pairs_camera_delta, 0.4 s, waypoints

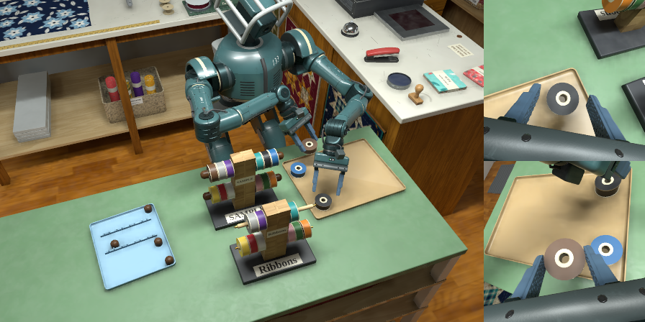R 241 -64 1598, 53 81 26, -71 59 -38, 57. L 283 97 1482, -14 98 13, -98 -15 13, 69. Base. Camera 1219, -1 -69 -73

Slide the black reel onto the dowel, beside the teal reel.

R: position x=+0 y=+0 z=+0 rotation rx=+0.0 ry=+0.0 rz=-0.1 grip=-8 | L: position x=-3 y=+32 z=+26 rotation rx=-0.2 ry=+0.2 rz=+0.0 | base forward=+0 left=+0 turn_left=+0.0
